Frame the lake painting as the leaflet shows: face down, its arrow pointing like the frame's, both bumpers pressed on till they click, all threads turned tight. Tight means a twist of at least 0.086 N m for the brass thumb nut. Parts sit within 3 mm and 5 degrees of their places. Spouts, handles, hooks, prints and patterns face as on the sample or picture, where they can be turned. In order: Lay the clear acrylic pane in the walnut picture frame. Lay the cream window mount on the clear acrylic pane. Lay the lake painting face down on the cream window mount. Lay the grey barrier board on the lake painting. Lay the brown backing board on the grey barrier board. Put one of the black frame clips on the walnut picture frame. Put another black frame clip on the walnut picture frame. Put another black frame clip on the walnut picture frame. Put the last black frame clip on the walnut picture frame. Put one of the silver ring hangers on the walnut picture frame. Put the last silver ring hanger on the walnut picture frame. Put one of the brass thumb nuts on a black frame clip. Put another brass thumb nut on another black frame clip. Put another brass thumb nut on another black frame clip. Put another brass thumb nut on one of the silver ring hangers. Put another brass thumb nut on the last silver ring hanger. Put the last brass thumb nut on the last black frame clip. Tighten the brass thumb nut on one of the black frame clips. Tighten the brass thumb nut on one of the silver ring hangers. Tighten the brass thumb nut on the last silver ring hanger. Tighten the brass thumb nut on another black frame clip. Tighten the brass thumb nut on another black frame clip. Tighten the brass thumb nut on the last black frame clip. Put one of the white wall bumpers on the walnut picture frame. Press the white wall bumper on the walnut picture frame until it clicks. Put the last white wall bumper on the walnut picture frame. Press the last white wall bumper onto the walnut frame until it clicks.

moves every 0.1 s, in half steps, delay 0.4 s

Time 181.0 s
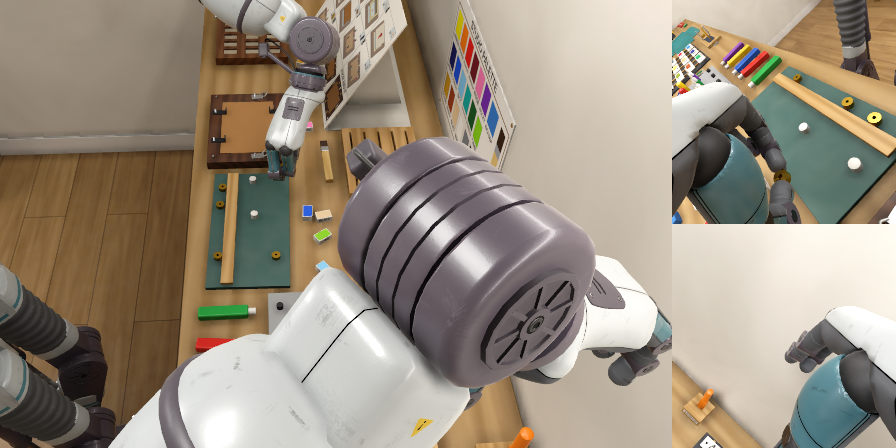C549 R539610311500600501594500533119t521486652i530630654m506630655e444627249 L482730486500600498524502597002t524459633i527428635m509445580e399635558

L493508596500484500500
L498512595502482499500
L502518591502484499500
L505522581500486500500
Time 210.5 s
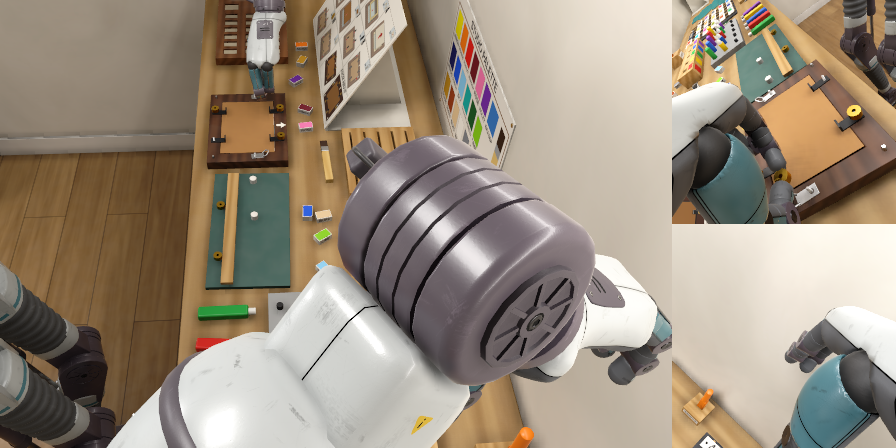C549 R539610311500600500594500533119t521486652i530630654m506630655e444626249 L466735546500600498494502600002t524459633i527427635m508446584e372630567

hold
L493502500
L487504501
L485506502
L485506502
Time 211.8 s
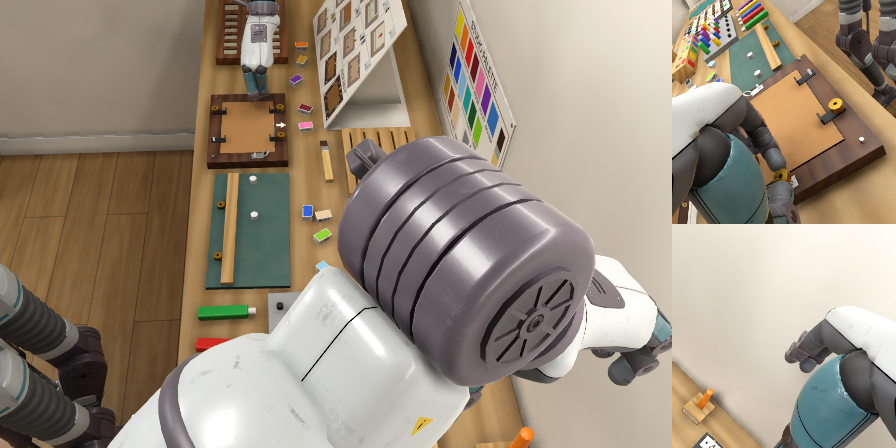C549 R539610311500600500594500533119t521486652i530630654m506630655e444626249 L462738547500600498495502600002t524459633i527427635m508446584e370631567

L502506499i500501500
Lt500501500i500499500m500500499
Lm500500499
L498500501t500501500i500498500
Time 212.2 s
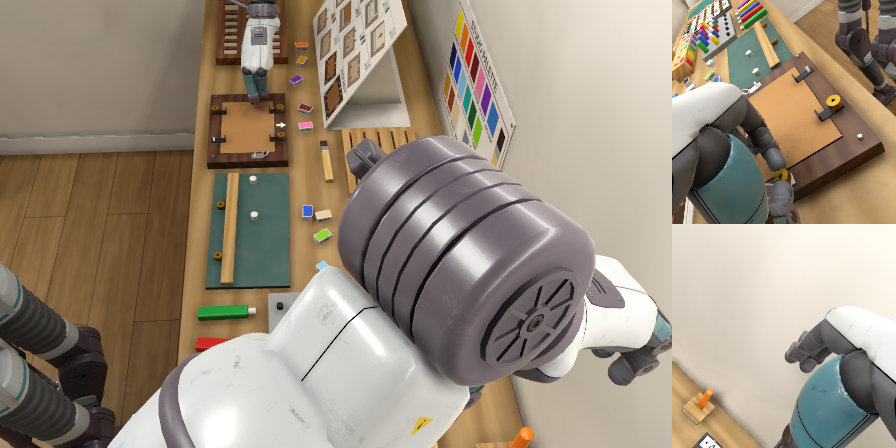C549 R539610311500600500594500533119t521486652i530630654m506630655e444626249 L462740547500600498495502600002t524459633i527427635m508446584e370631567

Lt500501500
Lt500503500i500497500
Lt500505500i500496500
Lt500503500i499496500m500500504
Li499497500m500500507
Lm500500507
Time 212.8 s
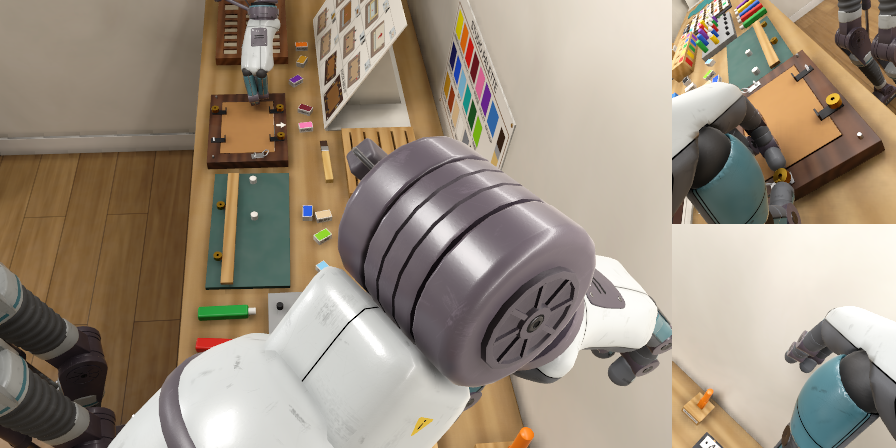C549 R539610311500600500594500533119t521486652i530630654m506630655e444626249 L462740547500600498495502600005t524460633i527425635m509446584e370632567

L500494500m500500505
L503486501
L507478500
L513478499m500499501e507486503
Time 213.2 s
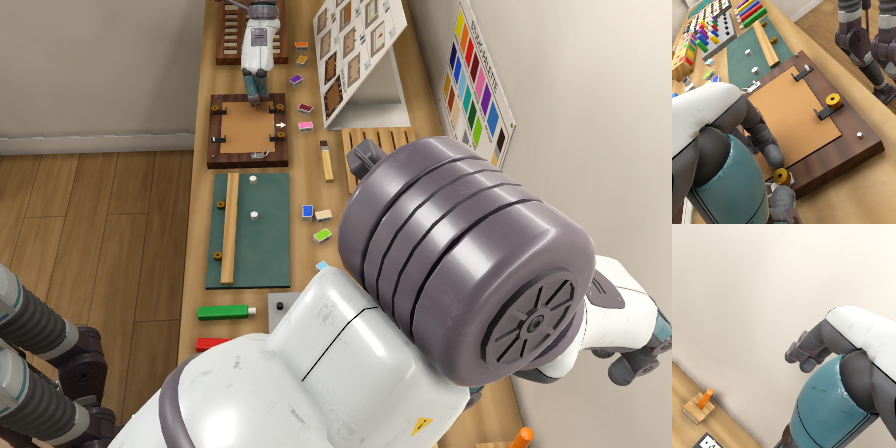C549 R539610311500600500594500533119t521486652i530630654m506630655e444626249 L462740547500600498495502600010t524464633i526420635m509446589e370632567

L517484501
L517492501
L512496500
hold
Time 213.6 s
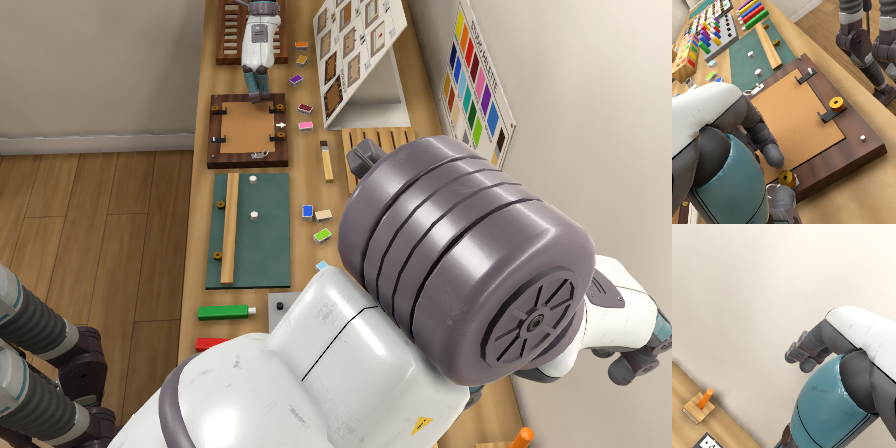C549 R539610311500600500594500533119t521486652i530630654m506630655e444626249 L463737547500600498494502600011t524464633i526420635m509446592e370630567

L498500501
hold
L499500498
L501496490
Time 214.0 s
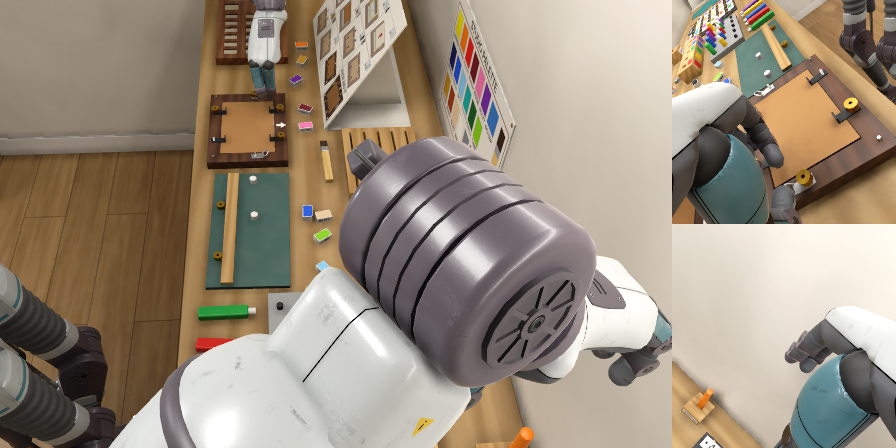C549 R539610311500600500594500533119t521486652i530630654m506630655e444626249 L467735547500600498495502600011t524464633i526420635m509445593e373629567

L503490477
L505484455
L504480434
L498478417499500498500
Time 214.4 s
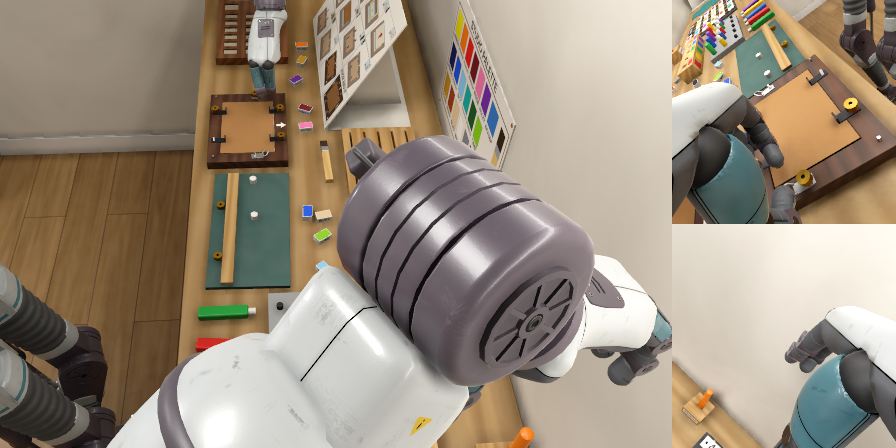C549 R539610311500600500594500533119t521486652i530630654m506630655e444626249 L466735547500600498495502600011t524464633i526420635m509445593e372629567

L494478405
L486482401
L481488401
L477494401
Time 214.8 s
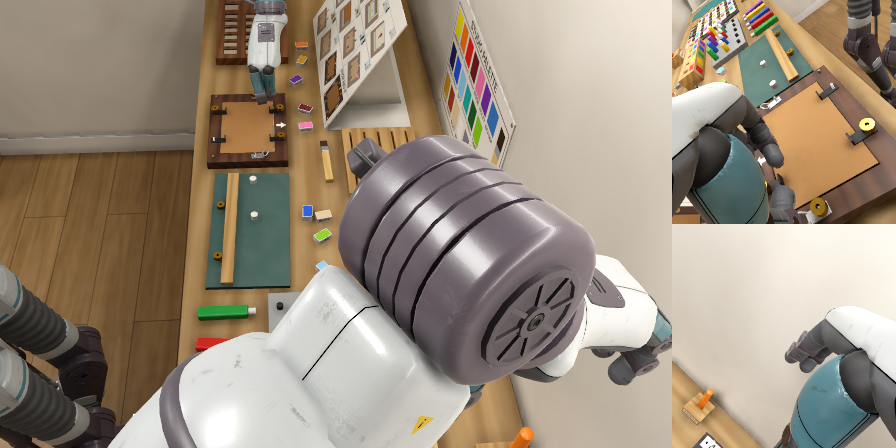C549 R539610311500600500594500533119t521486652i530630654m506630655e444626249 L467731536500600499494501600011t524464633i526420635m509445593e371628568

L476500400e503498501
L476504400500502500500
L476508400
L477514401498502501500
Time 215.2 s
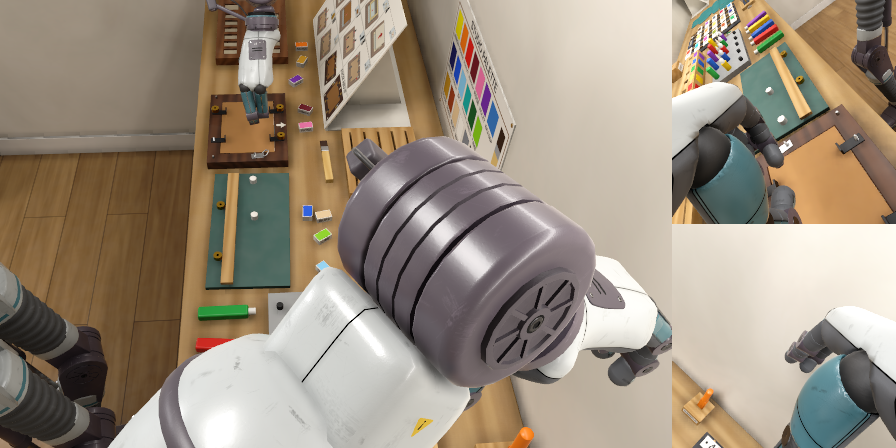C549 R539610311500600500594500533119t521486652i530630654m506630655e444626249 L463728514501600499494501600011t524464633i526420635m509445593e369627568

L480518402
L483522407
L487526414497502499500
L493526431
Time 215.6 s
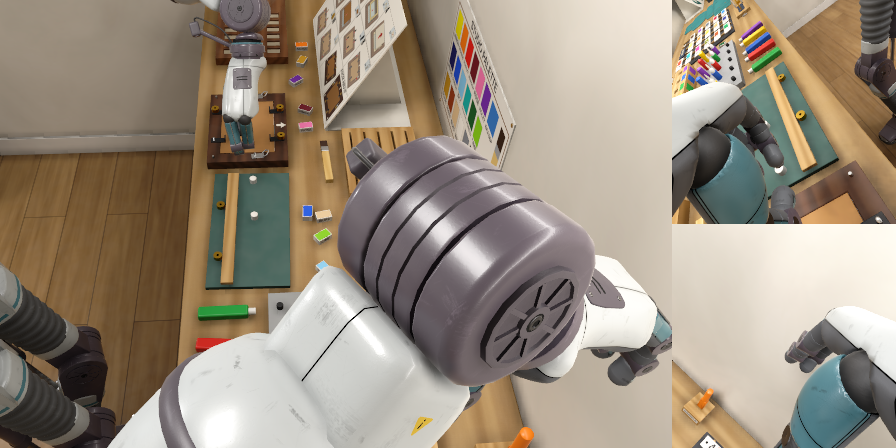C549 R539610311500600500594500533119t521486652i530630654m506630655e444626249 L458729492500600500495500600011t524464633i526420635m509445593e372629567

L496526451e528516488
L498520473
L498512489
hold
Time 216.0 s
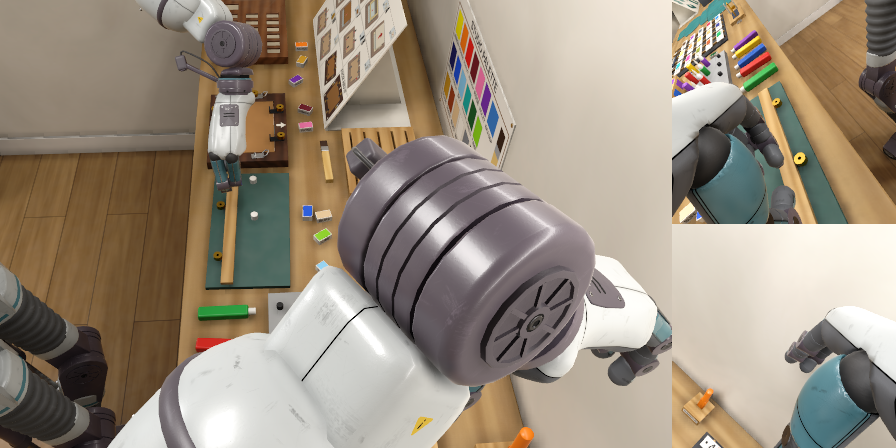C549 R539610311500600500594500533119t521486652i530630654m506630655e444626249 L454734473500600499497501600011t524464633i526420635m509445593e379635564

hold
hold
hold
L500502500
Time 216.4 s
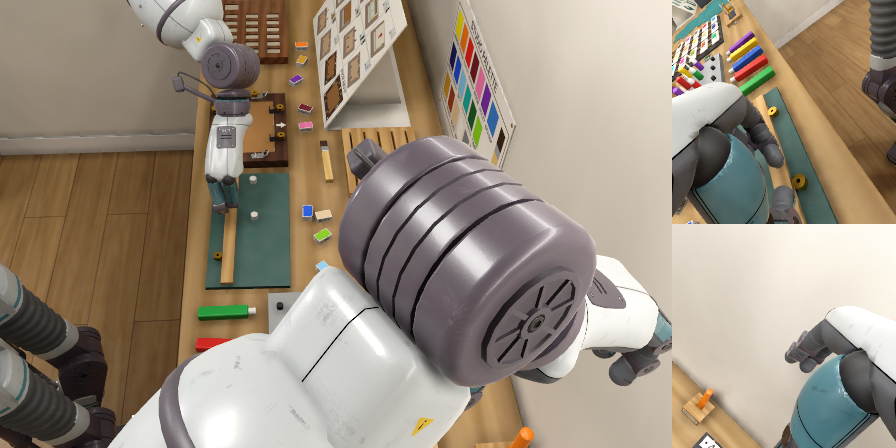C549 R539610311500600500594500533119t521486652i530630654m506630655e444626249 L453738467500600498497502600011t524464633i526420635m509445593e382636563

L494508499
L488514496
L488520496
L492522498
L497522499
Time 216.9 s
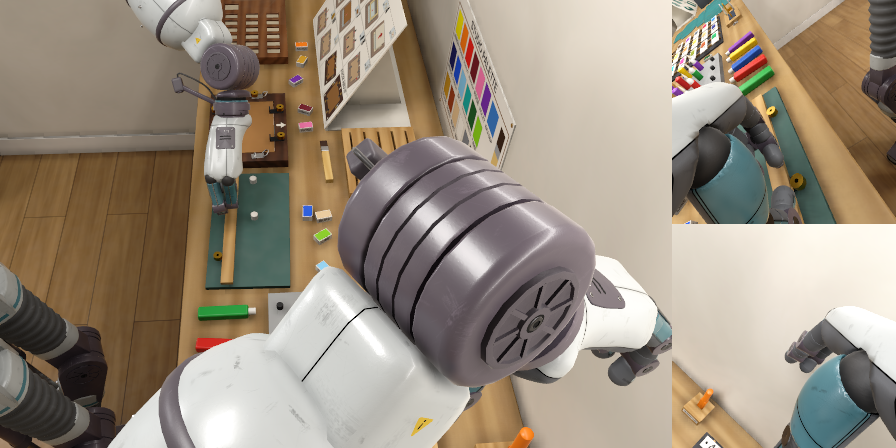C549 R539610311500600500594500533119t521486652i530630654m506630655e444626249 L453738467500600498497502600011t524464633i526420635m509445593e382636563

L500518500
L500512500
hold
L500504500501502502500
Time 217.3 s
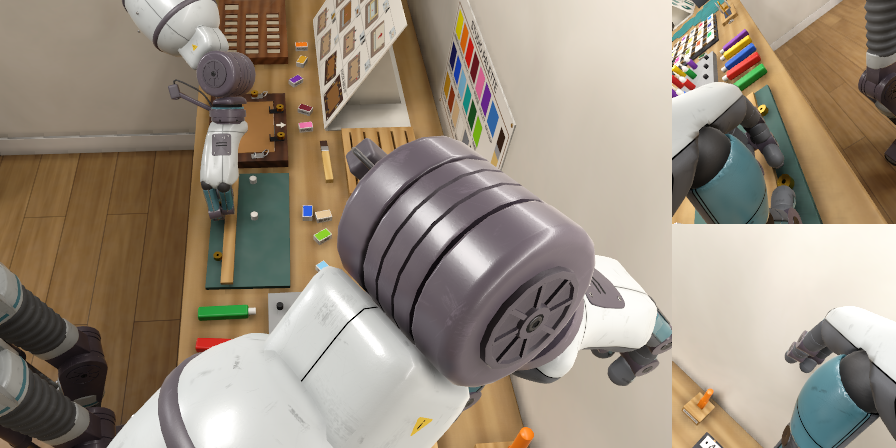C549 R539610311500600500594500533119t521486652i530630654m506630655e444626249 L451743467500600498497502600011t524464633i526420635m509445593e381638563

Lt500499500i500501501
L500502500500500500500t500496500i500504501
hold
Lt500496500i501505500
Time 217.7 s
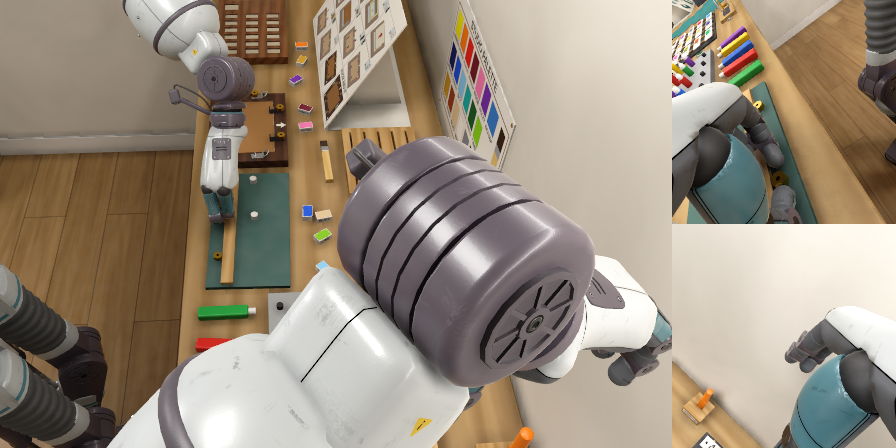C549 R539610311500600500594500533119t521486652i530630654m506630655e444626249 L451744467500600498497502600011t524464633i526420635m509445593e382639562

L499502503t500497500i501505500
Li501505500
Lt500497500i500504501
Lt500501500i499500500
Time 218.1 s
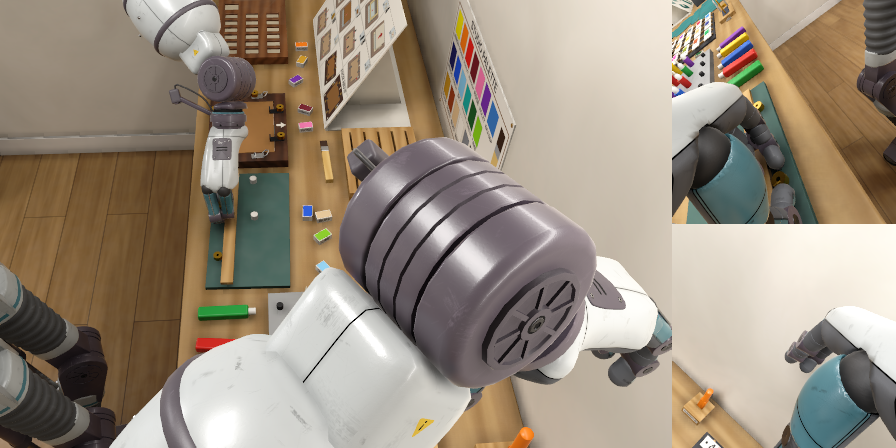C549 R539610311500600500594500533119t521486652i530630654m506630655e444626249 L451744467500600498497502600006t524461633i526423635m509445593e382639562

Lt500499499i500501499m500500496
Lt500498498
Lt501496498i501504499
Lm500500496
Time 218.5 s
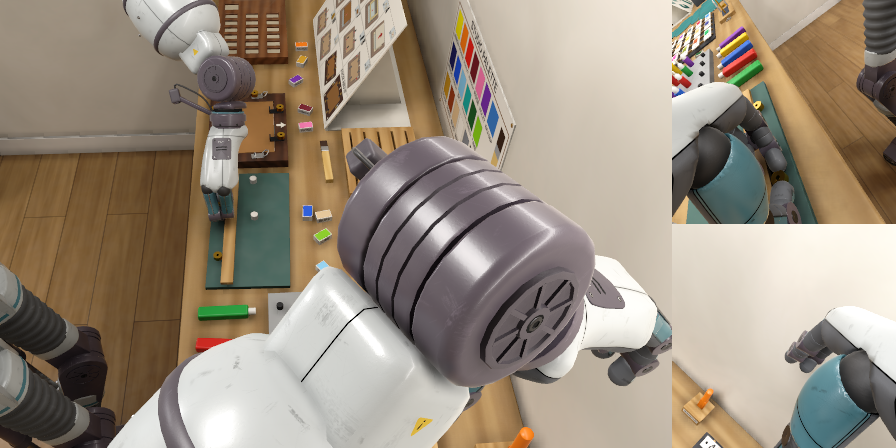C549 R539610311500600500594500533119t521486652i530630654m506630655e444626249 L451744467500600498497502600002t524459634i527427635m509445593e382639562

Lm500500496
L500500500t500497499i500503499m500500496
Lm500500496
Lm500500496
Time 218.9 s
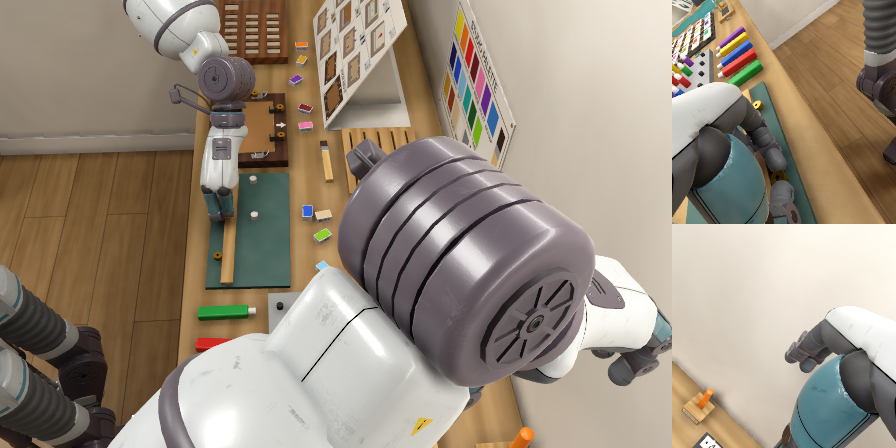C549 R539610311500600500594500533119t521486652i530630654m506630655e444626249 L451744467500600498497502600002t524459633i527428635m509445589e382639562

L500498500
L500494500
L501484502
L504476507
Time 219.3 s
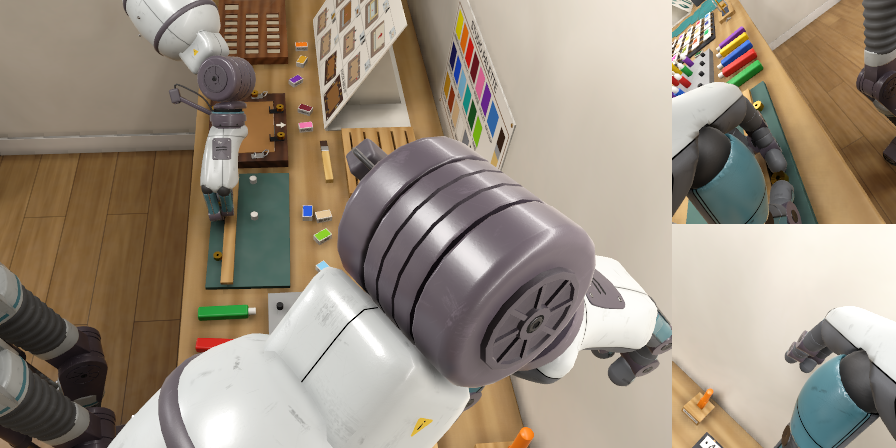C549 R539610311500600500594500533119t521486652i530630654m506630655e444626249 L451744467500600498497502600002t524459633i527428635m509445584e382639562

L513470520500496500500
L519468538500492500500
L525470560500490500500
L530472575500488500500
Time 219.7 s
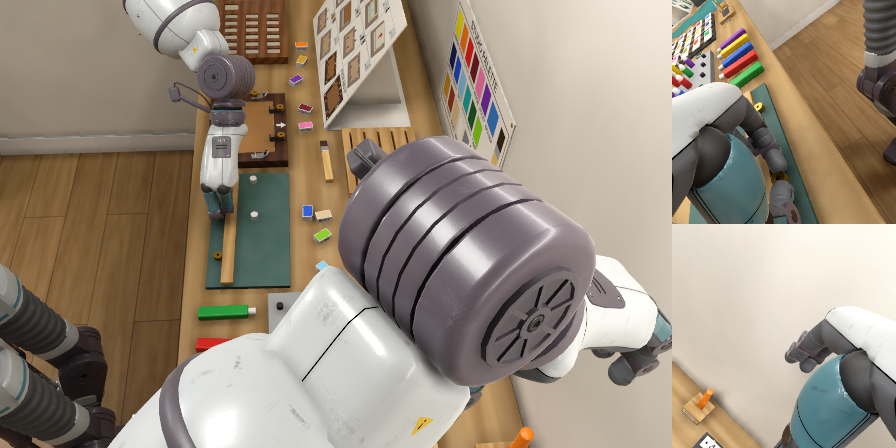C549 R539610311500600500594500533119t521486652i530630654m506630655e444626249 L451741467500600498497502600002t524459633i527428635m509445581e381637563

L530474587500490500500
L526478588
L528492579500502500500
L535504565500508500500
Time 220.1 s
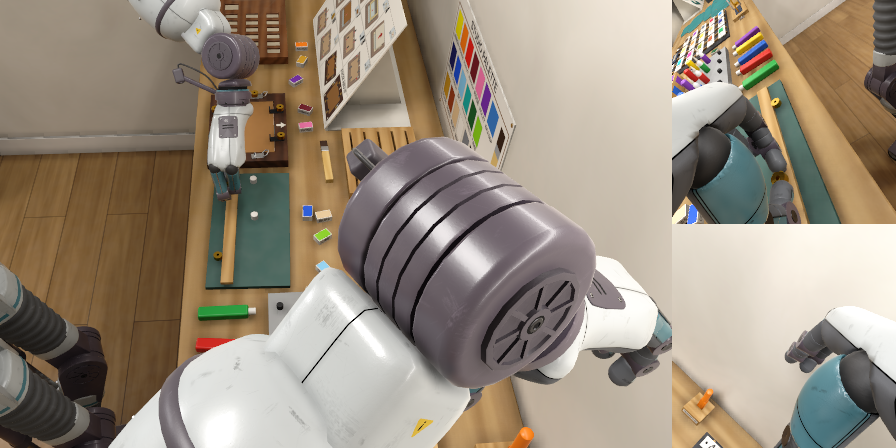C549 R539610311500600500594500533119t521486652i530630654m506630655e444626249 L456735477500600498491502600002t524459633i527428635m509445581e375633566

L536516544501510502500
L535522526503508501500e537508491
L523520511
L511512503
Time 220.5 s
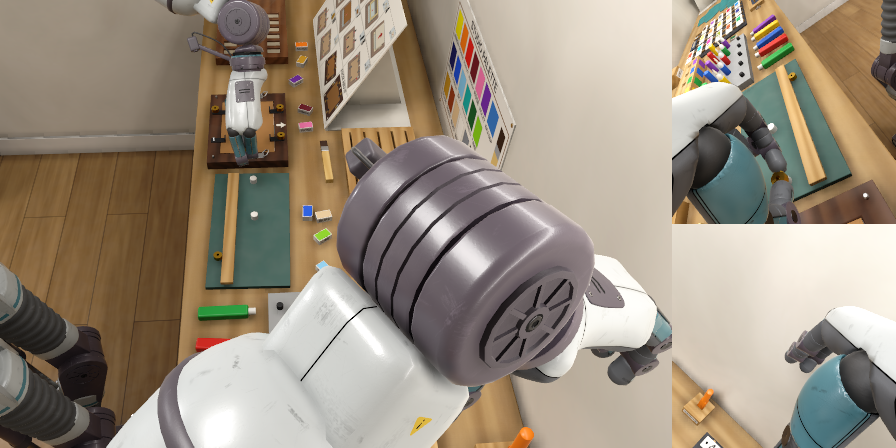C549 R539610311500600500594500533119t521486652i530630654m506630655e444626249 L462732495501600498489502599002t524459633i527428635m509445581e373631566

L502506499500500500500
hold
hold
hold
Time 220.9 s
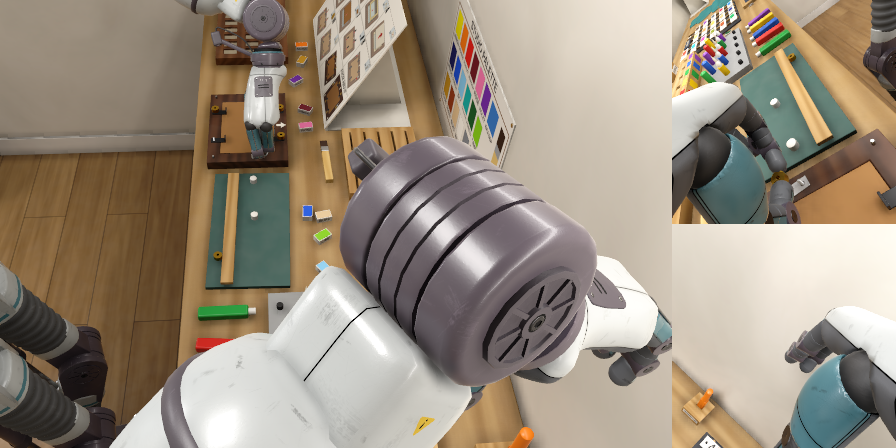C549 R539610311500600500594500533119t521486652i530630654m506630655e444626249 L469736500500600498494502600002t524459633i527428635m509445581e379633565

L493502500
L486504499
L484506501
L487506498
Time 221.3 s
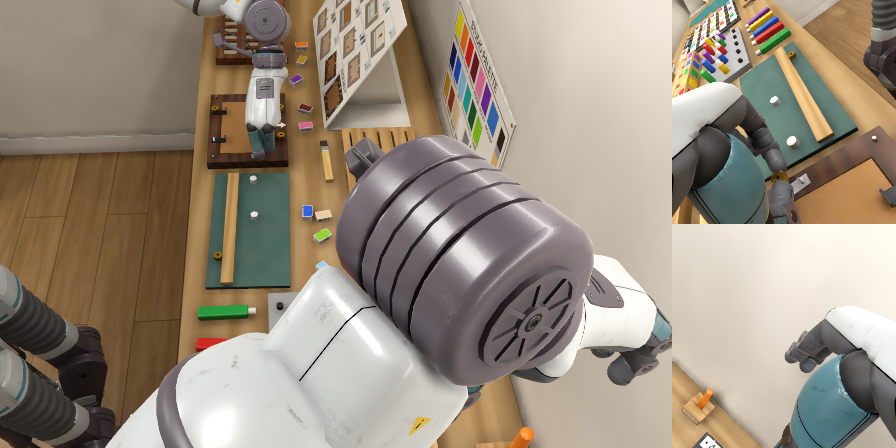C549 R539610311500600500594500533119t521486652i530630654m506630655e444626249 L469736500500600498494502600002t524459633i527428635m509445581e379633565

L492504498
L496504500
L498506501
L500506500
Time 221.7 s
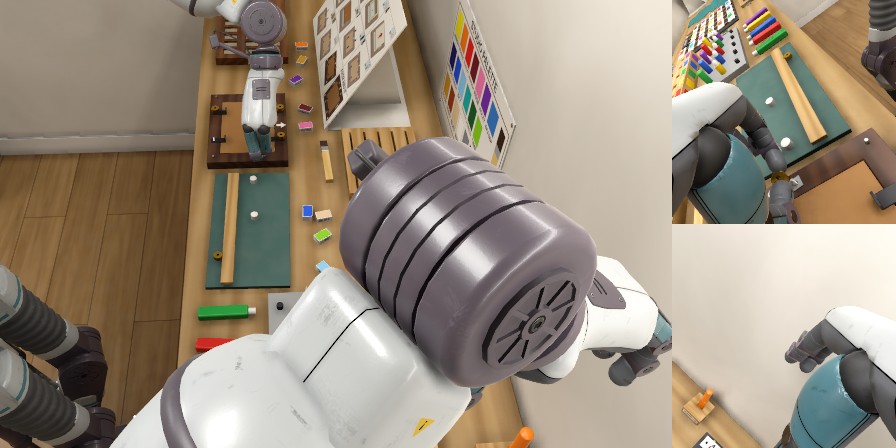C549 R539610311500600500594500533119t521486652i530630654m506630655e444626249 L466737500500600498494502600002t524459633i527428635m509445581e377633565

L500506500
L500508500
L499508498
L499508498t500498500
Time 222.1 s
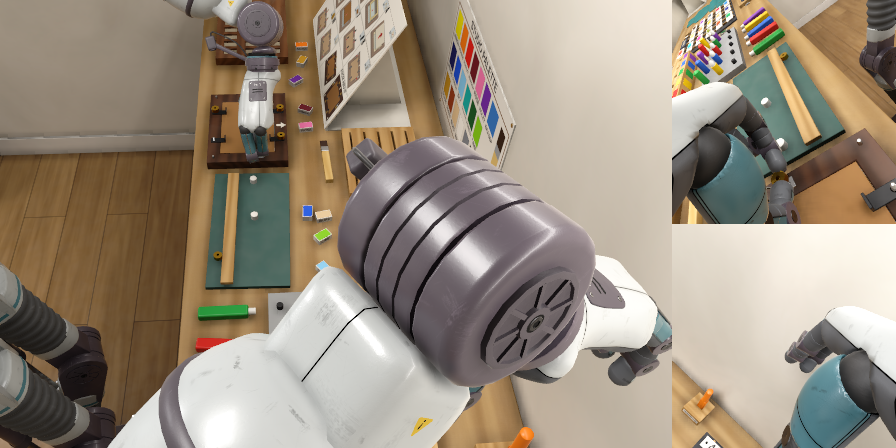C549 R539610311500600500594500533119t521486652i530630654m506630655e444626249 L465738500500600498494502600002t524459633i527428635m509445581e377633565

L500508500t500499500i500501500
Lt500501500i500499500
hold
Lt500501500
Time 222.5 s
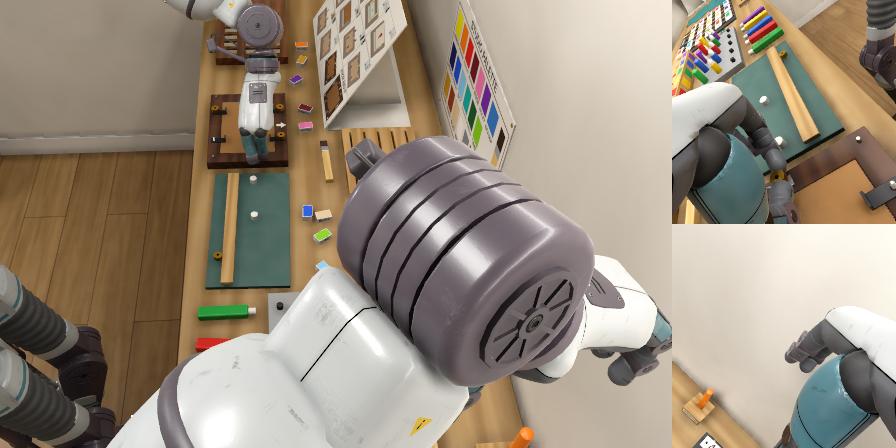C549 R539610311500600500594500533119t521486652i530630654m506630655e444626249 L465739500500600498494502600002t524459633i527428635m509445581e377634565

Lt500501500i500499500
Lt500503500i499497500
Lt500505500i499493499m500500503
Lt500503500m500500507
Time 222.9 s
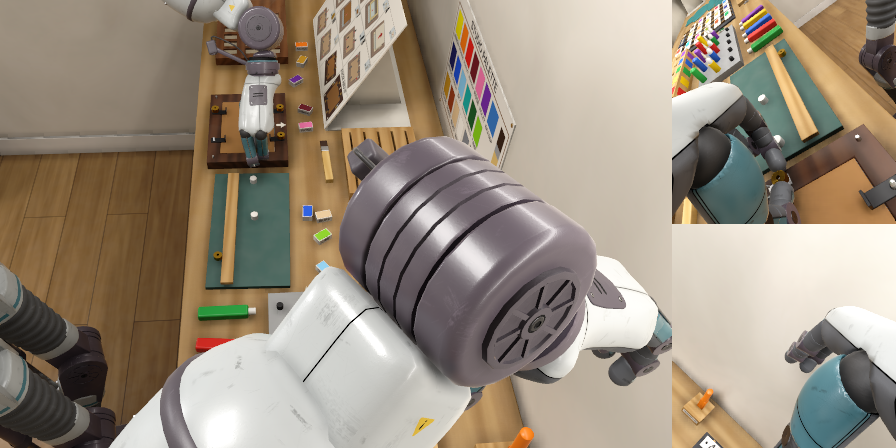C549 R539610311500600500594500533119t521486652i530630654m506630655e444626249 L465740500500600498494502600004t524460633i527426635m509445581e377634565

Li499496500m500501509
Lm500500507
L500494500m500500505
L502486499
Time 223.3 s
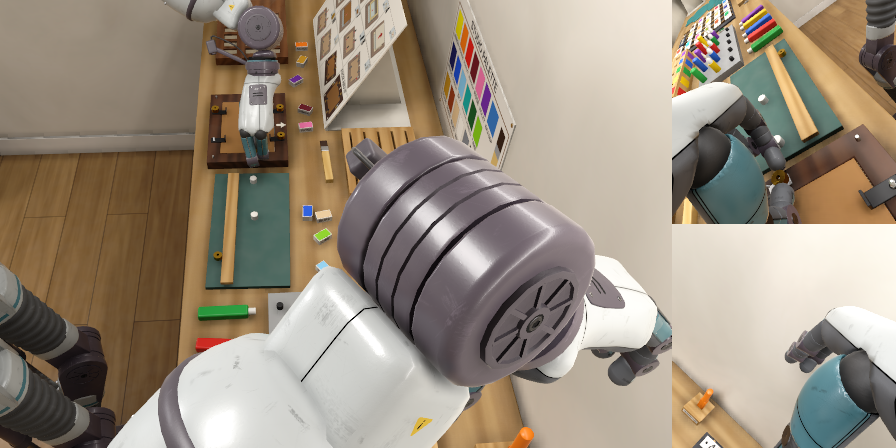C549 R539610311500600500594500533119t521486652i530630654m506630655e444626249 L465740500500600498494502600009t524463633i526422635m509445583e377634565

L507480500
L512478500
L517482501
L519490500
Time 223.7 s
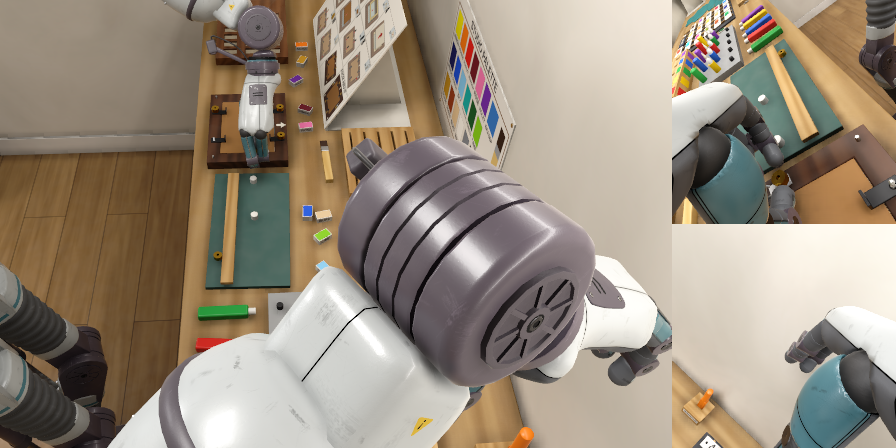C549 R539610311500600500594500533119t521486652i530630654m506630655e444626249 L465739500500600498494502600011t524464633i526419635m509446592e377634565

L512496500
hold
hold
hold
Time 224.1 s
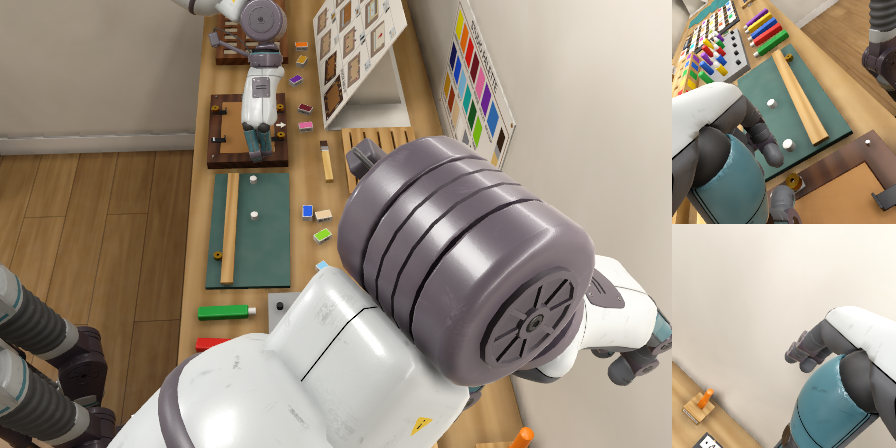C549 R539610311500600500594500533119t521486652i530630654m506630655e444626249 L468735500500600498494502600011t524464633i526419635m509446592e378633565

L500494493
L500486481
L498478462
L493476443500502500500
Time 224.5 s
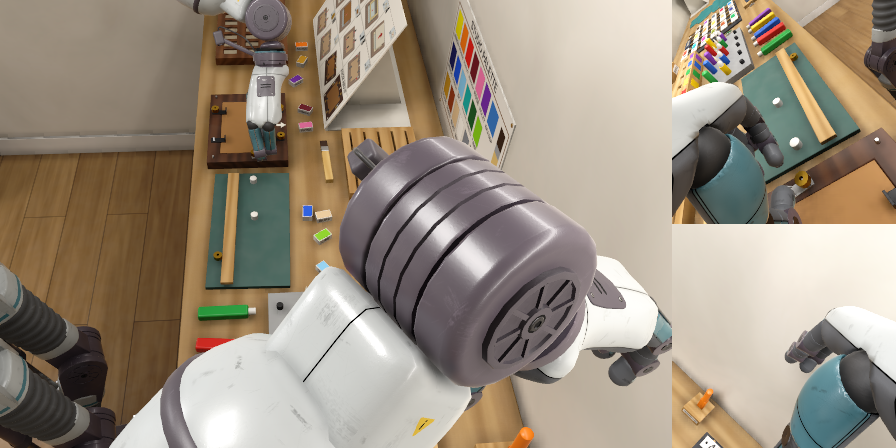C549 R539610311500600500594500533119t521486652i530630654m506630655e444626249 L469735500500600498494502600011t524464633i526419635m509446592e379633565

L490476426
L486480412e523494495
L484488404500502500500
L480494402
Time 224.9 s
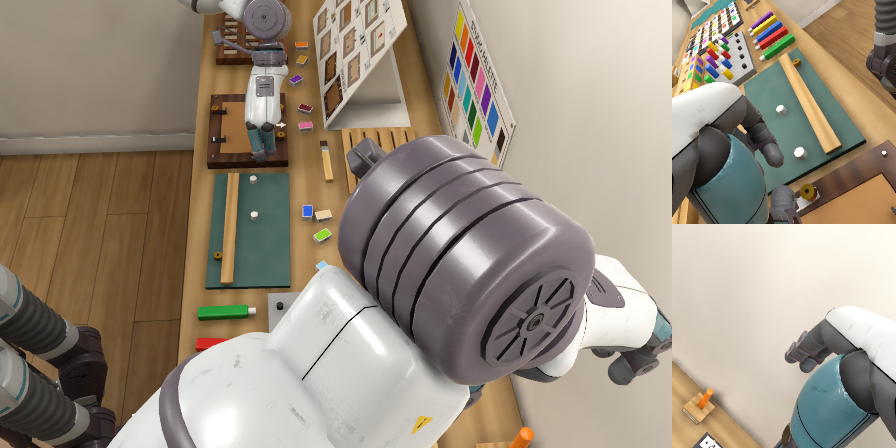C549 R539610311500600500594500533119t521486652i530630654m506630655e444626249 L469731494500600498494502600011t524464633i526419635m509446592e380632565

L478502403
L478506403
L476510404
L476516404500502500500
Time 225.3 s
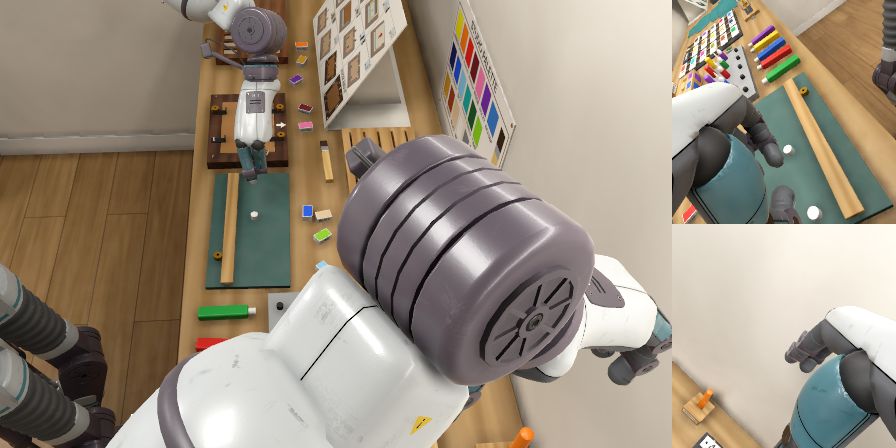C549 R539610311500600500594500533119t521486652i530630654m506630655e444626249 L465728475500600499496501600011t524464633i526419635m509446592e386632563

L478522410e547526473
L480528418497502499500e543528474
L485528437
L489528455
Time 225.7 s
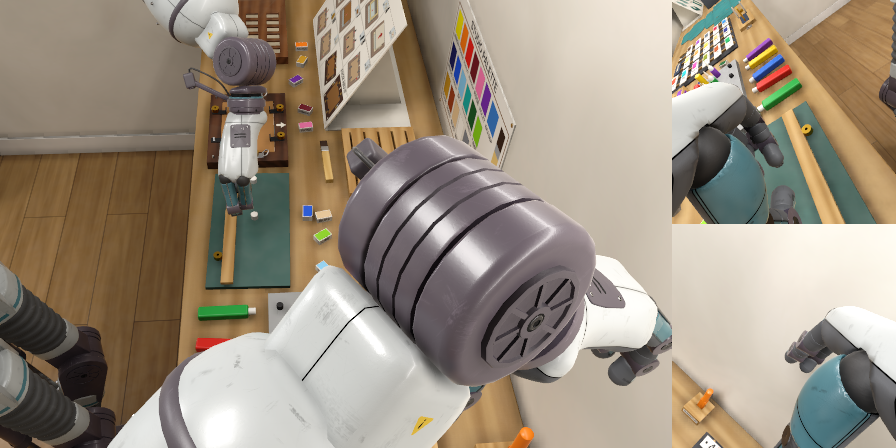C549 R539610311500600500594500533119t521486652i530630654m506630655e444626249 L460729454500600499496501600011t524464633i526419635m509446592e395637559

L494520478
L495514491
L499506498
hold
